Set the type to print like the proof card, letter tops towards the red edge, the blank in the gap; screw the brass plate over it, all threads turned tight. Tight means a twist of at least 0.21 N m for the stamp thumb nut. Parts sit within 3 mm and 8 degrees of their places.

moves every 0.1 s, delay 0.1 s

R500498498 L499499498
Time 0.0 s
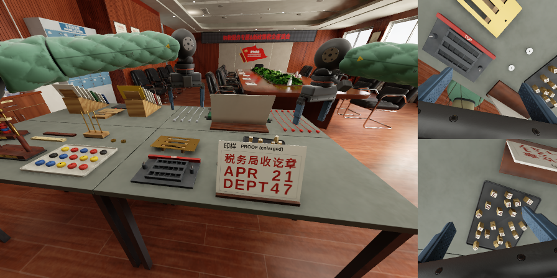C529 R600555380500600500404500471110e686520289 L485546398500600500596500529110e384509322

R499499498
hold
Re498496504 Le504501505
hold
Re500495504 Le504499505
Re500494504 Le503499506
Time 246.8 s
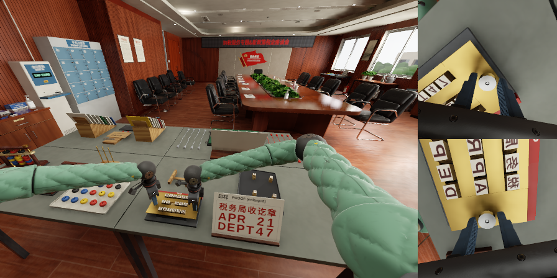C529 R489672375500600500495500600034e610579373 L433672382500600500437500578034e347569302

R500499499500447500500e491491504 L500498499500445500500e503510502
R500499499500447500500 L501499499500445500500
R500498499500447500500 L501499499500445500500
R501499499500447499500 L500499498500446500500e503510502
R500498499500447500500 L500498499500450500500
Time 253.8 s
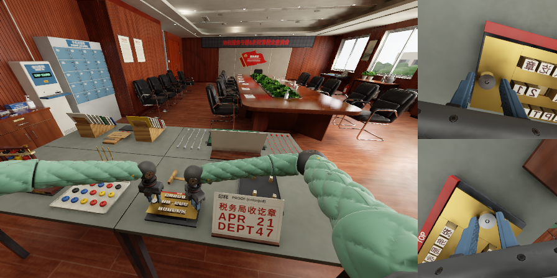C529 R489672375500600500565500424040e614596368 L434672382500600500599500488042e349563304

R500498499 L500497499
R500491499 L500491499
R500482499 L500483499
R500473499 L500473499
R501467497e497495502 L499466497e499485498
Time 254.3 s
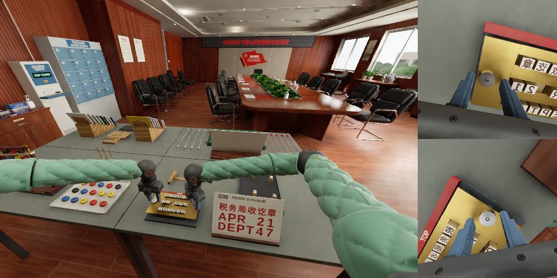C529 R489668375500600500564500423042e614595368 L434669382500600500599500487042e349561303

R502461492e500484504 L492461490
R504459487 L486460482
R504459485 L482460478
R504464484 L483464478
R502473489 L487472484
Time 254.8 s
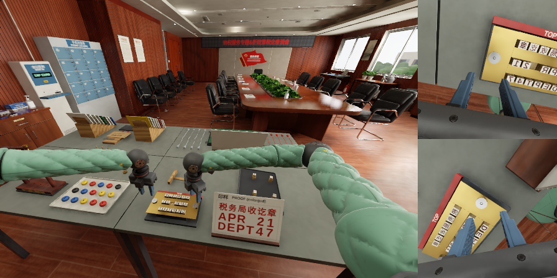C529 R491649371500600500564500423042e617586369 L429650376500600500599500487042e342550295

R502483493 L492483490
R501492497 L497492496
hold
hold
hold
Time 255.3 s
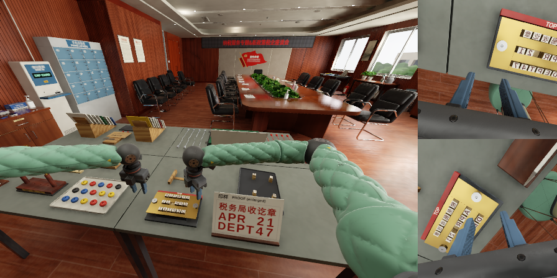C529 R491642368500600500564500423042e617583370 L425642372500600500599500487042e338547289

hold
hold
L500498499
R500499498
hold
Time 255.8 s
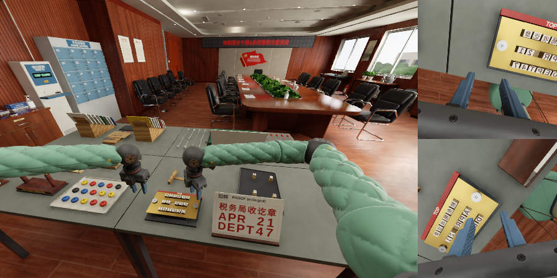C529 R491642368500600500564500423042e618583370 L425642372500600500599500487042e338547289

hold
hold
hold
hold
hold
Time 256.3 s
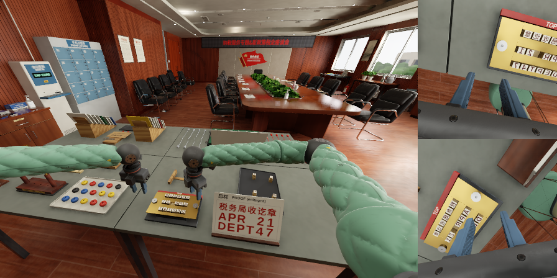C529 R491642367500600500564500423042e617583370 L425642372500600500599500487042e338547289

hold
hold
hold
hold
hold
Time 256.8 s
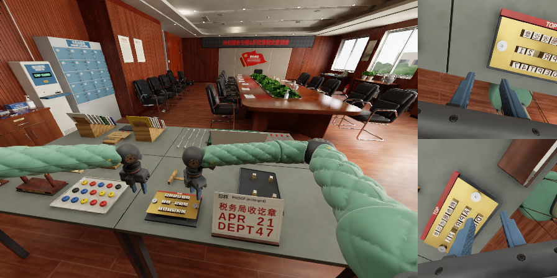C529 R491642367500600500564500423042e617583370 L425642372500600500599500487042e338547289

done
